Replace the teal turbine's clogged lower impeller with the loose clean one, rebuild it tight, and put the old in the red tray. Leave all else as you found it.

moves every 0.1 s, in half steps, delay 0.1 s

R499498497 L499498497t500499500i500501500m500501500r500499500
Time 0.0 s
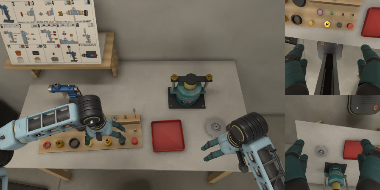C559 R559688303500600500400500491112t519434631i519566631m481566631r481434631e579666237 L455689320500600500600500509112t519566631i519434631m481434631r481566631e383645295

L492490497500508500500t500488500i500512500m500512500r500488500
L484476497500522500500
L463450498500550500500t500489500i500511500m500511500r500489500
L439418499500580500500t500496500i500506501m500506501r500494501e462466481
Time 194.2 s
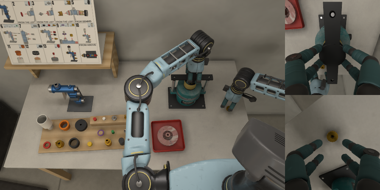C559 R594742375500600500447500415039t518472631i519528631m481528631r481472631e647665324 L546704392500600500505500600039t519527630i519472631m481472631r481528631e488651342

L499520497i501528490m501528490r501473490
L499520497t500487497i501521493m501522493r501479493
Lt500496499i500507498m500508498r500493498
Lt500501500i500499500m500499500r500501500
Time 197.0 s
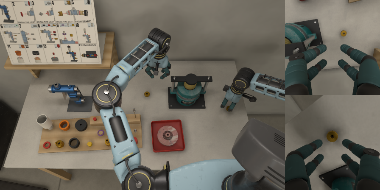C559 R594742375500600500447500415039t518472631i519528631m481528631r481472631e647665324 L505708400500600499400500510032t519525631i519478630m481477630r481523630e461651337

L431652505502414501500
L460632501502448501500
L482602498
L494570498502490501500
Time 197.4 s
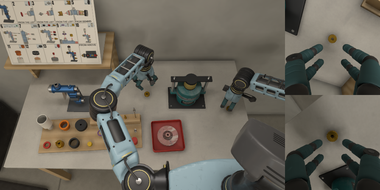C559 R594742376500600500447500415039t518472631i519528631m481528631r481472631e647665324 L492732402500600499410500457039t519528631i519473631m481472631r481528631e457661335

L499540497
hold
hold
hold
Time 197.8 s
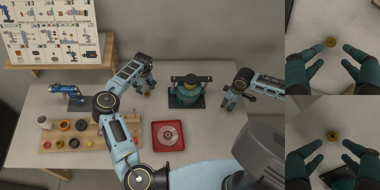C559 R594742376500600500447500415039t518472631i519528631m481528631r481472631e647665324 L491742402500600500412500453039t519528631i519472631m481472631r481528631e458665336

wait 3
L503498497
hold
L503498499
hold
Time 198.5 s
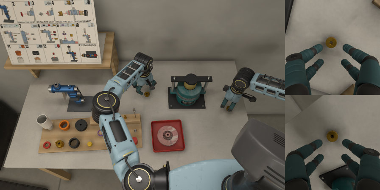C559 R594742375500600500447500415039t518472631i519528631m481528631r481472631e647665324 L491742402500600500412500453039t519528631i519472631m481472631r481528631e458665336

L501498498
hold
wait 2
R501510498 L501508498
R501522498 L502520501
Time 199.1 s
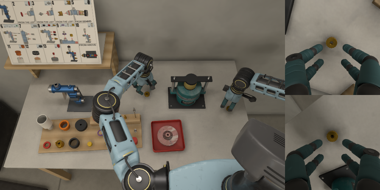C559 R594742376500600500447500415039t518472631i519528631m481528631r481472631e647665324 L491742402500600500412500453039t519528631i519472631m481472631r481528631e459665336

R501538496 L502538501
R503548497 L501548503
R503546497e490516505 L500546500
R501536498 L500534500
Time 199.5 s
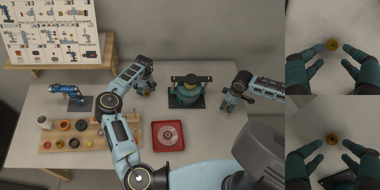C559 R594747375500600500447500415039t518472631i519528631m481528631r481472631e646667324 L492747403500600500412500453039t519528631i519472631m481472631r481528631e460667336

L501520498
hold
R501502498
Rt500506500i500494500m500494500r500506500 Lt500494500i500506500m500506500r500494500
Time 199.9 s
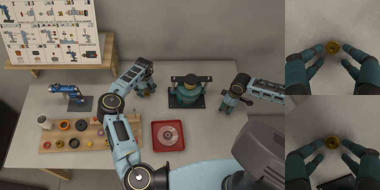C559 R594751375500600500447500415039t518472631i519528631m481528631r481472631e645668325 L492751403500600500412500453039t519528631i519472631m481472631r481528631e462670337

R501500498t500512500i500488500m500488500r500512500 Lt500488500i500512500m500512500r500488500
Rt500512500i500488500m500488500r500512500 L501500498t500488500i500512500m500512500r500488500
Rt500502499i500496499m500496499r500504499 Lt500497499i500505499m500505499r500495499
Rt500506497i500488495m500490496r500510496 Lt500492496i500515494m500512495r500488495
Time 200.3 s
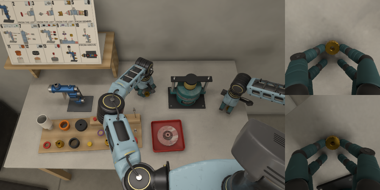C559 R594751375500600500447500415025t518480632i519521632m481518631r481482631e645668325 L492751403500600500412500453025t519520632i519479632m481483631r481517631e462670337

Rt500513494i500477490m500481491r500519491 Lt500485493i500525488m500521490r500480490
Rt500518492i500473487m500476488r500524488 Lt500482492i500528486m500523488r500477488
Rm500483491r500517491 Lt500480493i500529487m500518491r500482491
Rt500519493i500471487m500487494r500513494 L499498496i500529486m500513493r500486493
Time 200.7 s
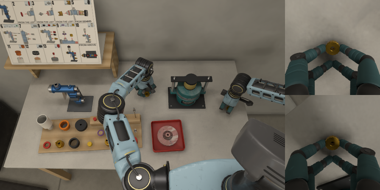C559 R594751375500600500447500415022t518481630i519520630m481506626r481494625e645668325 L492751403500600500412500453022t519519630i519481631m481495626r481506626e462670337

hold
Lr500487493
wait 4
R501500498
hold
hold
R501486498 L501484498
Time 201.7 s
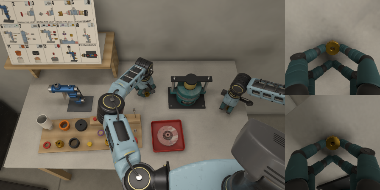C559 R594751375500600500447500415022t518482630i519520631m481505626r481494626e645668325 L492751403500600500412500453022t519519630i519481631m481494626r481505626e462670337

R501470498 L501468498
R501438498 L505432497
R501410498 L512400496
R499378497500498500500 L530366493
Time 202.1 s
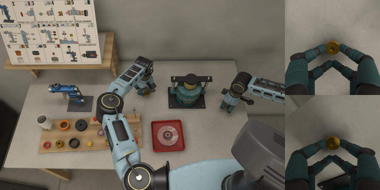C559 R594748375500600500447500415022t518482630i519520631m481505626r481494626e646667325 L492748403500600500412500453022t519519630i519481631m481494626r481505626e461668336

R491354501500492500500e508440496 L547344490e497456501
R470342509500472500500i500470486m500487493r500513493e487434508 L570332487e517422506
R443334519498448499500e458434524 L587326485500498500500e534420511
R409334533498418499500e423436542 L599324482e551410513
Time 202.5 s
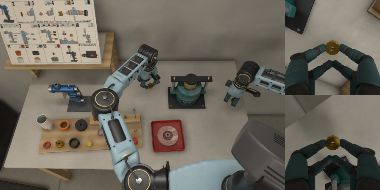C559 R593728376500600501450501413022t518482630i519520631m481505626r481494626e648659323 L498726402500600500412500453022t519519630i519481631m481494626r481505626e459660336

R383336541498396499500e390440552 L606330480498496499500
R367356547500382500500e366448555 L601356481
R365384546500380500500e356460547 L594392483
R384440540500396500500e373482534 L575454485
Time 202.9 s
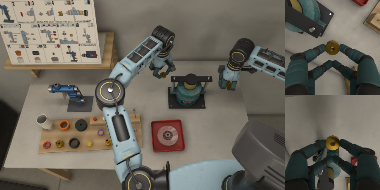C559 R575701384500600500504500400022t518482630i519520631m481505626r481495626e629648333 L515698399500600500412500452022t519519630i519481631m481494626r481505626e469645338

R410490529500418500500 L557506487
R444520517502448501500 L535534490
R470528507502472501500 L519536494
R489522501 L508524494
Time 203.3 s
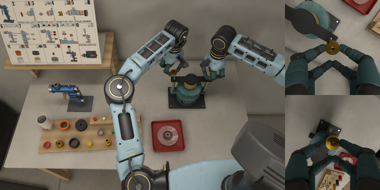C559 R562697389501600499545499411022t518482630i519520631m481505626r481495626e616648336 L523697397500600499413500451022t519519630i519481631m481494626r481505626e473645339

hold
hold
L501500498
hold
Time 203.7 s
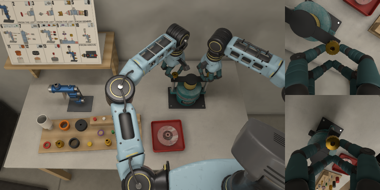C559 R561700389500600500548500412022t518482630i519520631m481505626r481495626e616649336 L524700397500600500413500452022t519519630i519481631m481494626r481505626e473646339

hold
R501502498 L501504498
R501508498 L499508496
R500514500 L499514496
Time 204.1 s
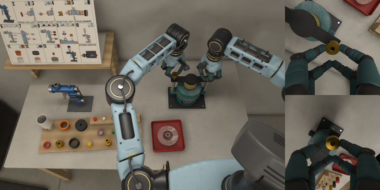C559 R561700389500600500548500412022t518482630i519520631m481505626r481495626e616649336 L524700397500600500413500452022t519519630i519481631m481494626r481505626e473646339

R500518500t500517494i500470485 L499518497
R501518498 L499518497
R501514498 L501514498
hold
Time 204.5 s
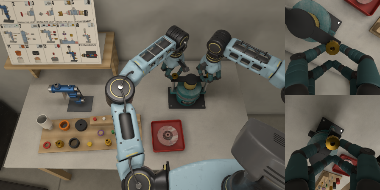C559 R561703389500600500548500412022t518481630i519520631m481505626r481495626e616651336 L524703397500600499413500452022t519519630i519481631m481494626r481505626e473648340

hold
R501500498
hold
hold
L506500500502546501500
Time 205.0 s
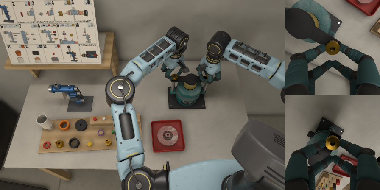C559 R561703389500600500547500412022t518481630i519520631m481505626r481495626e617651336 L524703397500600500412500452022t519519631i519481631m481494626r481505626e473648340

R500500500500508500500 L514498502502592501500
R498498506500548500500 L521498501500630500500
R496498511502594501500e482498503 L523500499500646500500
R496498518502632501500e479496501 L525500494500652500500
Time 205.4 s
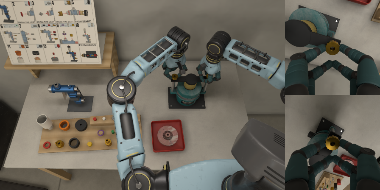C559 R561703389500600500543500410022t518481630i519520631m481505626r481495626e616651336 L526703398500600500401500485022t519519631i519481631m481494626r481505626e475648340

R499498521502650501500e477494501 L523500489500654500500
R506498521502658501500e478498503 L522500484500656500500
R510498520502662501500e482498503 L519500481500656500500
R515498518502662501500e489500503 L514500477500656500500
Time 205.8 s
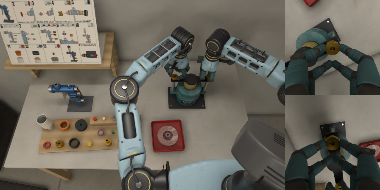C559 R561703393500600500472500404022t518481630i519519631m481505626r481494626e613650337 L529703397500600500421500561022t519519631i519481631m481494626r481505626e477650341

R518498514502662501500e493498502 L511500474500656500500
R522498509502662501500e499496502 L504500474501656498500
R523498506500662500500e508496496 L501500473501656498500
R525498500500662500500e514496496 L494500473500656500500
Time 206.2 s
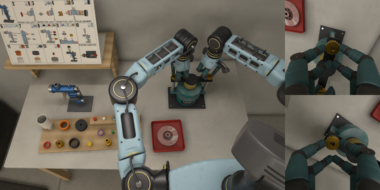C559 R564703396500600500405500469022t518481630i519519630m481505626r481494626e613649337 L531704393500600500502500600022t519519631i519481631m481494626r481505626e474650340

R525498494500662500500e518492496 L489500475500656500500
R525498489500662500500e523490495 L486500479500656500500
R522500484500664500500e525488494 L481498481500654500500
R517500480500664500500e526488492 L478500484500654500500
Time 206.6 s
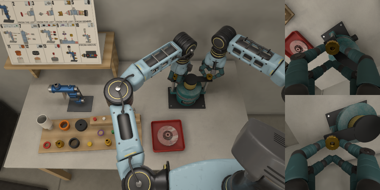C559 R567703395500600500414500551022t518481630i519519630m481505626r481494626e617648336 L529704390500600500575500567022t519519631i519481631m481494626r481505626e470651340

R514500477500664500500e523488493 L476500490500656500500
R509498473500662500500e521488492 L476500496500656500500
R505498472500662500500e520486492 L475500500500656500500
R499498472500662500500e513486494 L477500505500656500500
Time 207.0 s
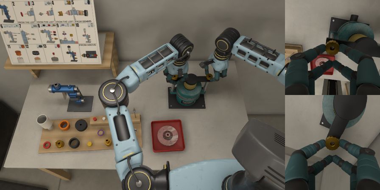C559 R570704392500600500483500599022t518481630i519519630m481505626r481494626e621645334 L526704388500600500600500491022t519519631i519481631m481494626r481505626e467652339

R492500472500664500500e508486494 L478500510500656500500
R487500475500664500500e499484496 L480500515500656500500
R484498478500664500500e494486498 L486500518500656500500
R478500482500662500500e486484498 L489500520500656500500
